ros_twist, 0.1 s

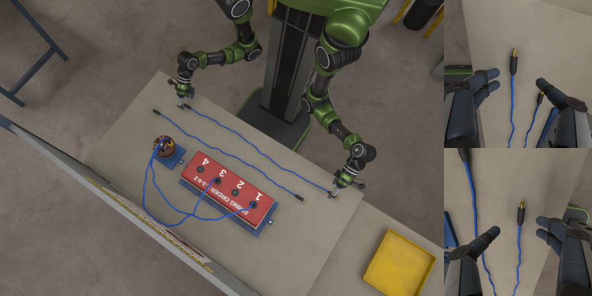R 392 -304 884, 12 2 -99, -97 -19 -13, 59, tips 0 -39 145, 12 38 146, -12 38 146. L 377 500 884, 28 1 -96, 96 1 28, 60, tips 0 39 146, 12 -38 146, -12 -38 146. Base. Camera 839 330 2313, -23 -23 -95, -57 82 -6

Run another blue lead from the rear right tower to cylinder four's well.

right_twist: {linear: {x: -0.009, y: 0.002, z: 0.005}, angular: {x: 0.00, y: 0.00, z: 0.00}}
right_gripper: {position: 0.060}
right_thumb: {thumb_x: 0.000, thumb_y: 0.000, thumb_z: 0.000}
right_index: {index_x: 0.000, index_y: 0.000, index_z: 0.000}
right_middle: {middle_x: 0.000, middle_y: 0.000, middle_z: 0.000}
left_twist: {linear: {x: -0.009, y: 0.002, z: 0.003}, angular: {x: 0.00, y: 0.00, z: 0.00}}
left_gripper: {position: 0.060}
left_thumb: {thumb_x: 0.000, thumb_y: 0.000, thumb_z: 0.000}
left_index: {index_x: 0.000, index_y: 0.000, index_z: 0.000}
left_middle: {middle_x: 0.000, middle_y: 0.000, middle_z: 0.000}
cmd_vel: {linear: {x: 0.000, y: 0.000}, angular: {z: 0.00}}
